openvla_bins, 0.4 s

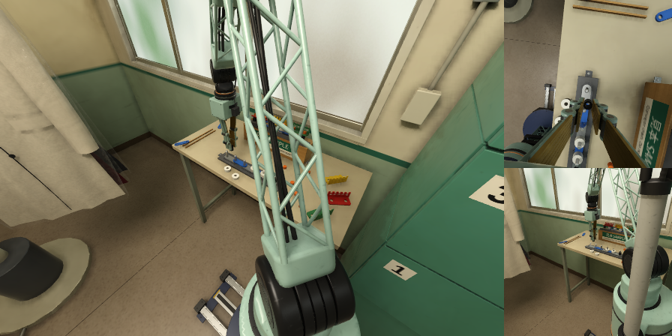R -106 -121 953, 2 74 67, 62 -53 58, 20. Base. Camera 665, 0 -74 -68

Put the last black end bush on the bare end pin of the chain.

113 127 136 128 128 128 14 128 128 128
